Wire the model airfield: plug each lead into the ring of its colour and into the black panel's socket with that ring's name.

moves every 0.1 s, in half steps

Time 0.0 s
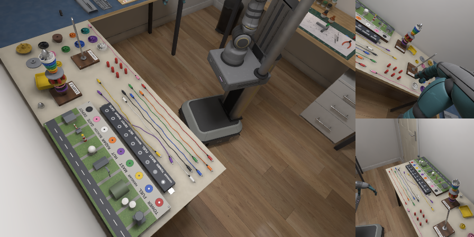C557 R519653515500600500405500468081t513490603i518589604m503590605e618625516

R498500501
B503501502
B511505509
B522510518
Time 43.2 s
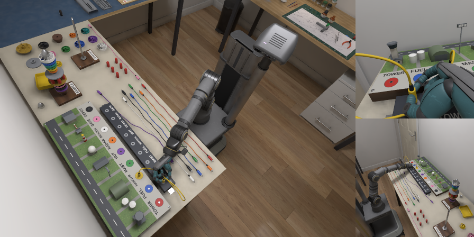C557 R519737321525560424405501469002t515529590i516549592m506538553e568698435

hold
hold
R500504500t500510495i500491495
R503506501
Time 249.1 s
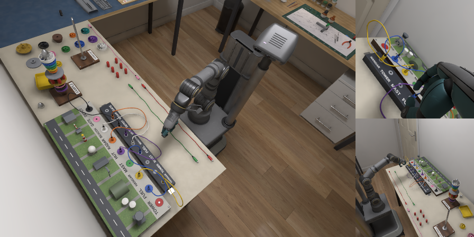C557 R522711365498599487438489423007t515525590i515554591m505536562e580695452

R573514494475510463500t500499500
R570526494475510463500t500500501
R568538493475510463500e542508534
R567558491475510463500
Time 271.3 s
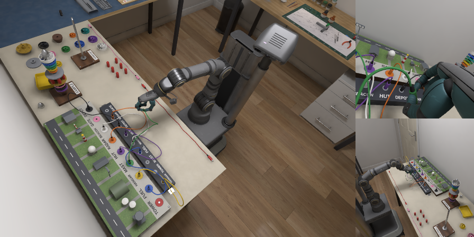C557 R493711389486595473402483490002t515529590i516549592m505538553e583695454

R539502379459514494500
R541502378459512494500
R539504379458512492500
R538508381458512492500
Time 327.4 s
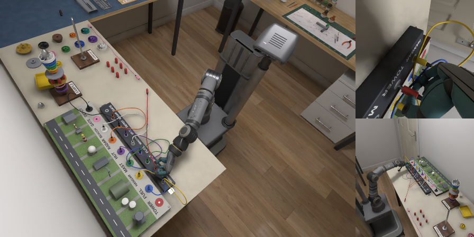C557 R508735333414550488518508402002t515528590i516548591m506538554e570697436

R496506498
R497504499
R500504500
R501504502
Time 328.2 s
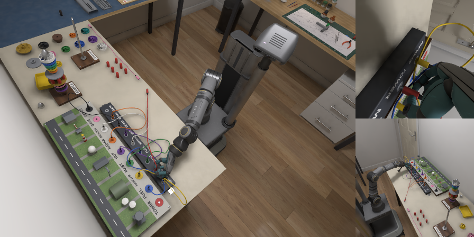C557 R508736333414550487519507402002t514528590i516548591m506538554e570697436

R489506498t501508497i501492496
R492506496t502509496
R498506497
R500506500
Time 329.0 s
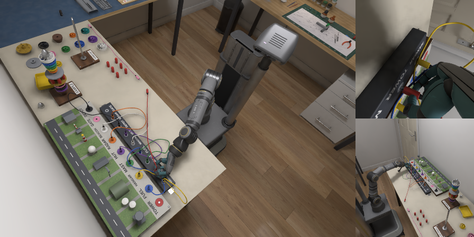C557 R508736332414550487519507402001t514529590i515548591m506538553e570697436

hold
R494504502i502491496
R493504504t502509496
Ri502491495
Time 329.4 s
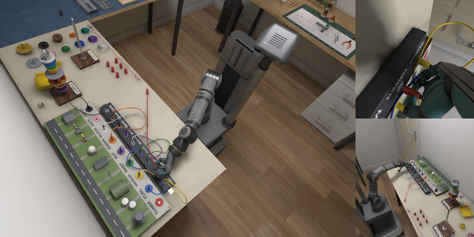C557 R508736332414550487519507402001t514529590i516548592m506538553e570697436

R496506505
R496506501
R496504498
R493504497
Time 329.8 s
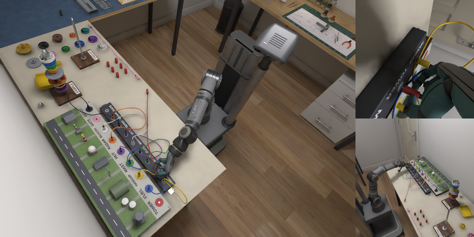C557 R508736332414550487519507402001t514529589i517548592m506538553e570697436

R491504501
R492504506
R494504506
hold
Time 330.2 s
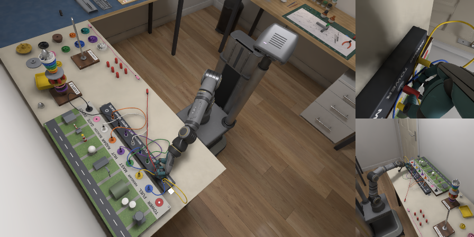C557 R507736332414550487519507402001t515529589i517548591m506538553e570697436

hold
R496506505t501511495i501488493
R496508508t503518489i503481487m500500501
R496510508t504523485i505477482
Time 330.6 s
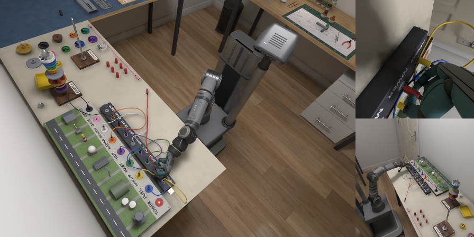C557 R507737333414550488519507402001t515530589i516548591m506538553e570697436

R498512504m499500500
R497514499m500500499
R496514498
R494514499
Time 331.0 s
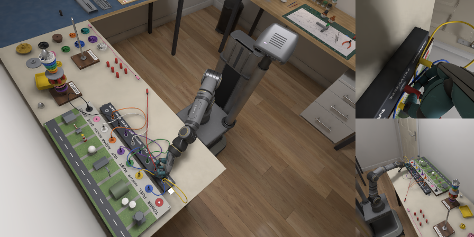C557 R507737333414550487518507402000t515531589i515548591m505537553e570697436

R492514503
R493516507
R494514509
R497512507
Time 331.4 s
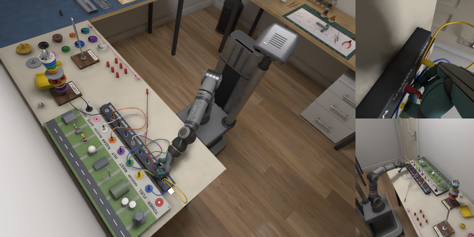C557 R507738333414550487519507402000t515531589i515549591m506537553e570697436

R498512504
R497514502
hold
R494514502
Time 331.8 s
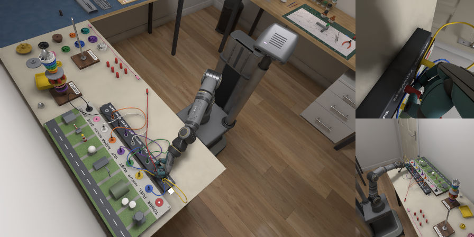C557 R507738333414550487519507402000t514531589i515549592m506537553e570697436

hold
hold
R495506503
R495498503t503515491i504482488m500500502
R495496503t501503498i501495496m500499506
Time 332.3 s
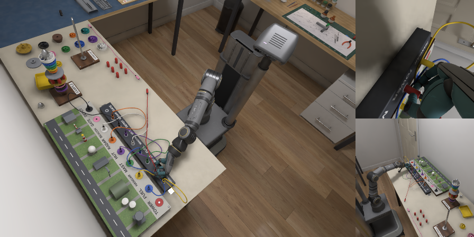C557 R507738333414550487519507402000t515531589i515549592m506537554e570697436

R497494502503500501500t500493502i500506500m500500507
R502492503t499491502i499507500
R511490505t499491502i499507500m500500505
R523484506t499496500
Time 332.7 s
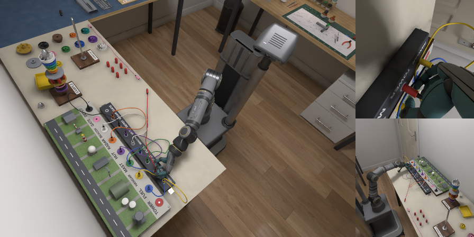C557 R508737333414550488519508402012t514522591i514556591m506537561e570697436

R530474509i500501500
R532452512500504500500t500501500i500499500
R528430517499506498500
R527408525499512498500
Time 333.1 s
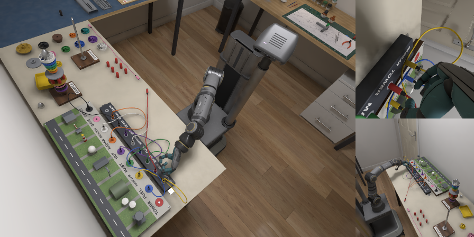C557 R514728336414550490516508402011t514523591i514556591m506537563e572696440

R523396538496516498500
R516404559495526496500
R503422580494534494500
R488454597494542494500t500502499i500498499m500500499
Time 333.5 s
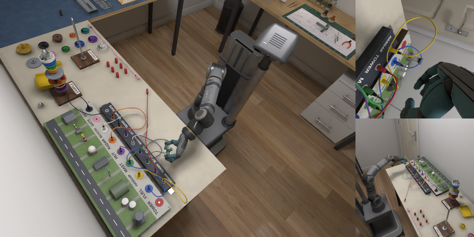C557 R517712347415552502501505400011t514523591i514556591m506537563e576695446

R477476602494544494500t500501500i500499500m499500500
R469492605494546494500t500503499i500497499m500500499
R468496603493546493500t500500501i500500501m500500501
R468500603491546494500
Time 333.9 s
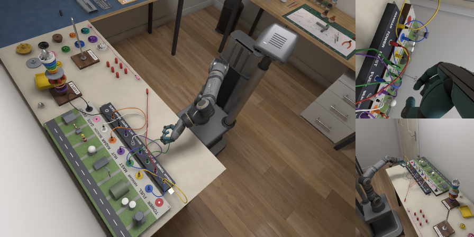C557 R512711366420556522474501404008t514525590i515554591m505536562e580695453

R468500603491546494500
R468500603493546493500t500499500
R467498604493546493500t500500499
R467498604493546493500m500500499
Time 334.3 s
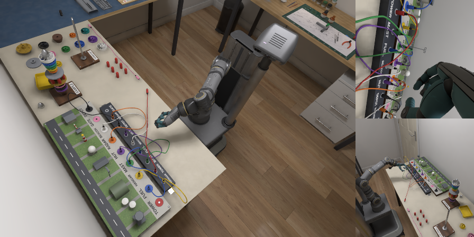C557 R507711385431560540448497415009t514524590i515555592m505537563e583696459

R467498604493546493500i500499500
R467498604493546493500
R467500604494546494500
R465502606494546494500
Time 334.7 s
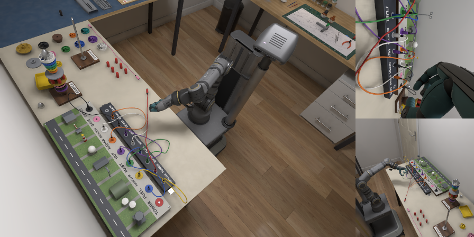C557 R502711404447565554426496432008t514524590i515554592m506536562e586696462

R467504604494546494500
R468514603493546493500
R470528599493546493500
R473550596493546493500
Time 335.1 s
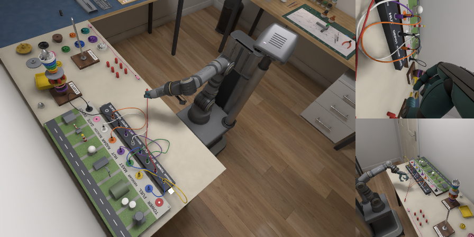C557 R498714423466569563410497456008t514524590i515554592m506536562e588697463

R475568592493544493500
R479584584494542494500
R481590576494538494500
R485584561495532496500
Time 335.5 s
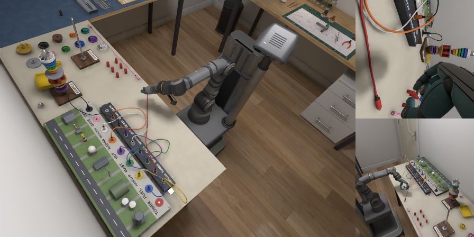C557 R495729437485573567402499479008t514524590i515554592m506536562e589697462

R487570549495526496500
R492544532498516497500
R495520513499508498500
hold
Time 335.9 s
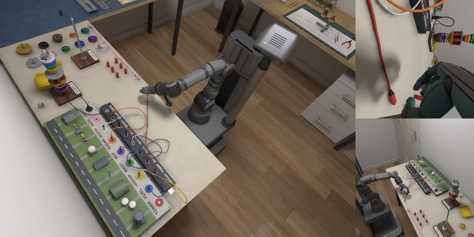C557 R494736443492574567401500489008t514524590i515554592m506536562e588696461

R499500498
hold
R498502501
R495514511
R493526522
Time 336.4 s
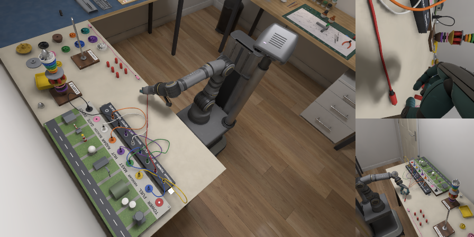C557 R494737443492574567401500489008t514524590i515554592m506536562e588696461

R491538530499498498500
R491542533
R490544528
R493542522
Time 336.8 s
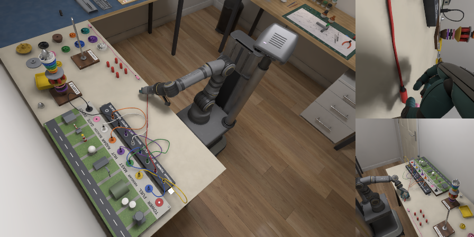C557 R492745449492574566401500488008t514524590i515554592m506536562e589697461

R495536511
R498528504
hold
hold
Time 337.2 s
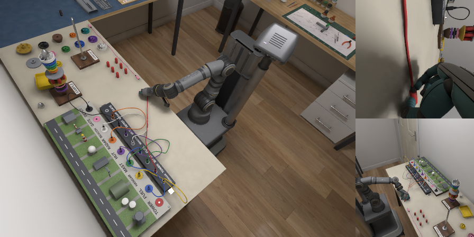C557 R492748450492575566401500488008t514524590i515554591m506536562e589697461

Rt500502500i500497500
Rt501504500i501495500
hold
hold
Ri500495500
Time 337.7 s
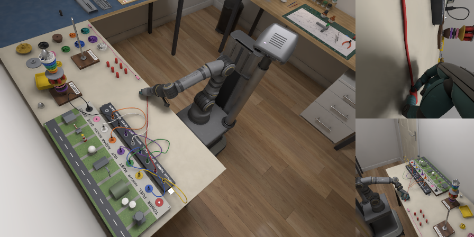C557 R492748450492575566401500488004t515528590i515551591m506536562e589697461

Rt500502500
Rt500497500i500497500
Rt500499500i500498499
Rt501502499i501496498m500500498
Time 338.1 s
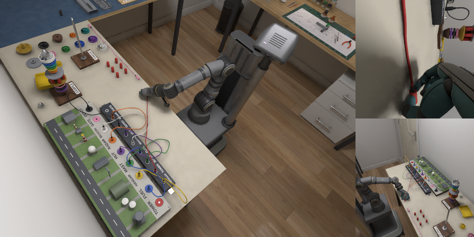C557 R492748450492575566401500488004t514527590i515550591m506536562e589697461

Rt501504499i501495498m500500497
R500506500
Rm500500497
hold
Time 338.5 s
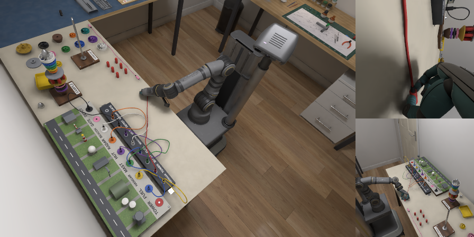C557 R492748450492575566401500488002t514528590i515549591m506537558e589697461

Rt501503499m500500497
hold
hold
R499486498t501506498i501494498m500500498
R501466494497500499500t501507497i501493497m500500498
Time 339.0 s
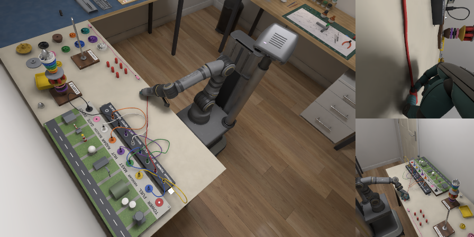C557 R492748450492575566401500488002t515528590i515549591m506537556e589697461

R503440483491500501500t501508497i501492497
R506424469481502501500t501505498i501494498m500501498e501502516
R509408453472504502500t501503499i501496499
R511400442467506501500
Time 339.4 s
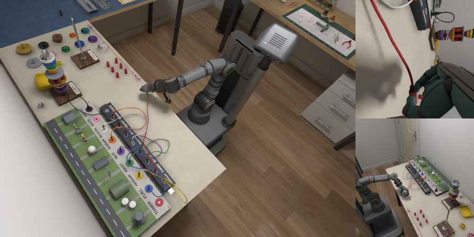C557 R493736445492581559401498489002t515528590i515548592m506537553e590697463

R514392435462506501500m500500501
R514394431460506501500t500504498
R517404421460506501500i500496498
R520420407460506501500t500505498
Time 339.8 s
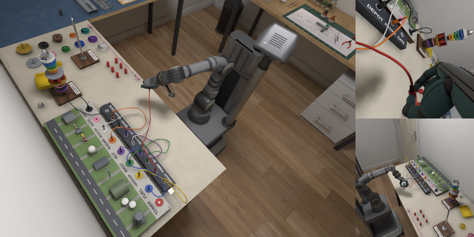C557 R496718432493592538400495494002t515528590i516548592m506537554e587696462

R524446392460506501500t500506498i501495497m500500499
R526470384462504501500t500505498
R528490380465504502500t500506498
R529498379467504501500t501507497i501494496
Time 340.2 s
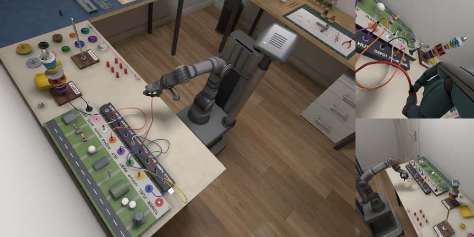C557 R500711412493598516400493498002t515528590i516548592m506537553e583695457

R531502378467506501500i501493496
R530502376467506501500t501508496i501492495
R530504376467504501500
R530504376467504501500
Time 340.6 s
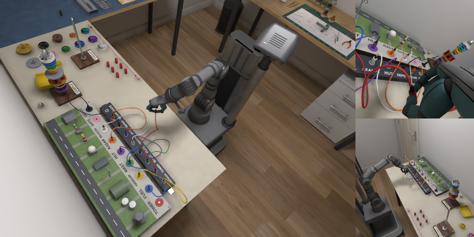C557 R506711389492600497400493503002t515528590i515548592m506537553e579695452

R531504378467504501500
R530504376467504501500
R528502377467504501500
R528504377467504501500
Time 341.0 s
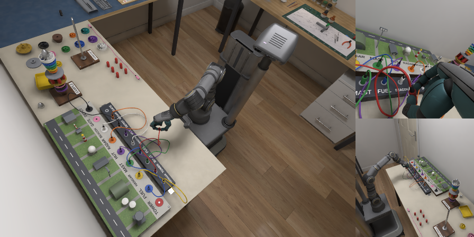C557 R511712367492597478400493507002t515528590i515548592m506537553e574695444

R531504378465504502500
R531504378465504502500
R531504378465506502500
R530504376467506501500
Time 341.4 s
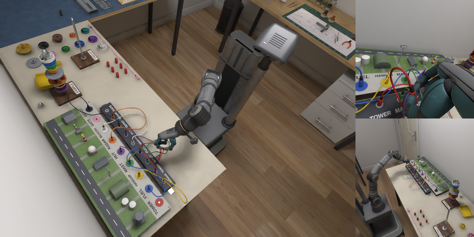C557 R516712344489590459401494511002t515528590i515548592m506537553e569697434

R530506376467504501500
R527510376465504502500
R517522378463504503500
R504536384461506502500
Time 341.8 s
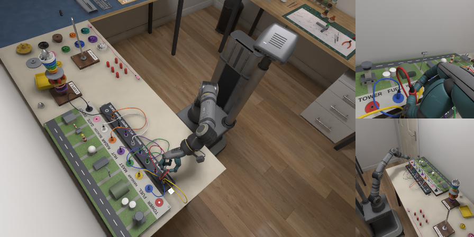C557 R521713324487582444401495515002t515528590i515548592m506537553e566703421

R486554396460506501500
R472566412460506501500
R466570431465504502500
R471566450472502502500
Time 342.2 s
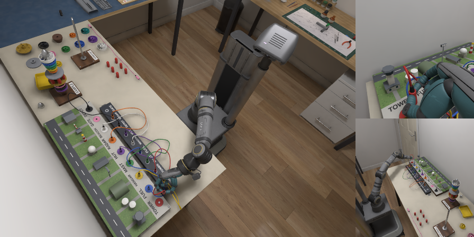C557 R518724304484564425402499520002t515528590i515548592m506537553e565709412

R480556470481502501500
R488546486t501508497i502493497
R495530496t500505498i501495498
Rt500504498
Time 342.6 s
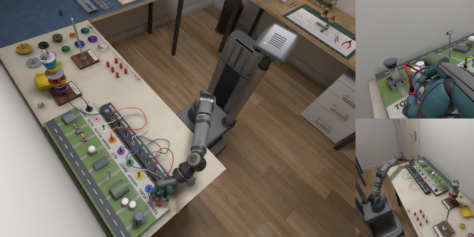C557 R515733300483558420402500521002t515528590i516548592m506537553e564711410

R498502501
Rm500500501
hold
R498498501
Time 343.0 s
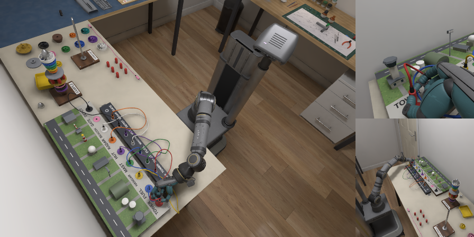C557 R515733300483558420402500521002t515528590i515548592m506537554e564711410

hold
hold
R498504501506500501500
R497508502510500501500
R497512502511500502500
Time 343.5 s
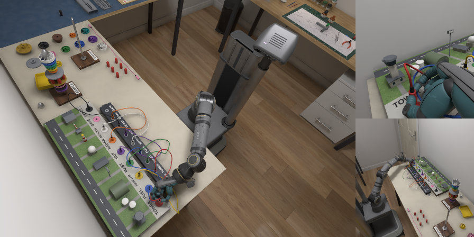C557 R515734300483561423402499521002t515528590i515548592m506537554e564712410

R497512502
R498512501
R500512500502500499500
R501510502
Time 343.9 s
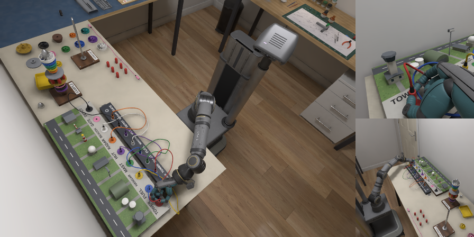C557 R515736300482563424402498521002t515528590i515548592m506537554e564712409

R501506502
R500504500
Rt501506498i501494497
R496504498t501507498m500500499
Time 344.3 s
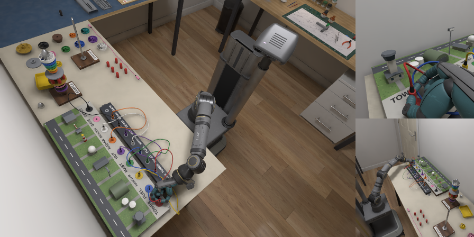C557 R515737300482563424402498521002t515528590i515548592m506537554e564712409

R496504501t500508497i501493496
R495504503t500509496i501492496
R499504506
R501504502
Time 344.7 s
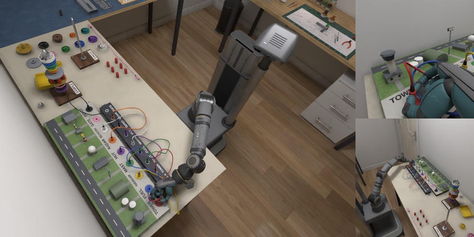C557 R515737301483563424402498521002t515528590i515548592m506537553e564712409

R502504499i502491495
R501506497
R499506496
R498508497
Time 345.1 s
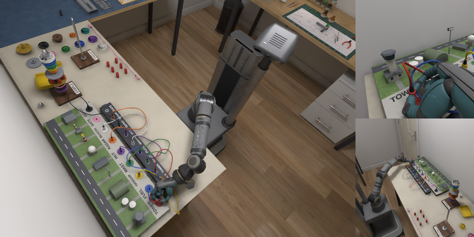C557 R515737300482563424402498521002t515528590i516548592m506537553e564712409

R496508498
hold
hold
R497506499
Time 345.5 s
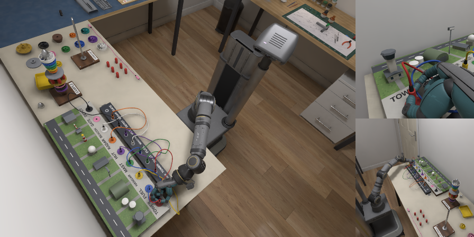C557 R515737300483563424402498521002t515528590i516548591m506537553e564712409

hold
hold
hold
Rt501510495
R502504499
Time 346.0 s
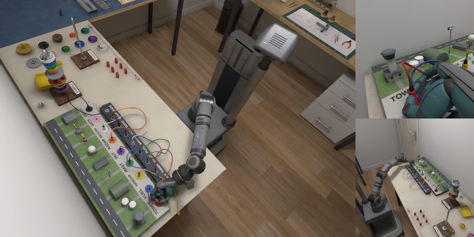C557 R515737300483563424402498521002t515528590i516548591m506537553e564712409

hold
R501506502
R497504502
R494504502
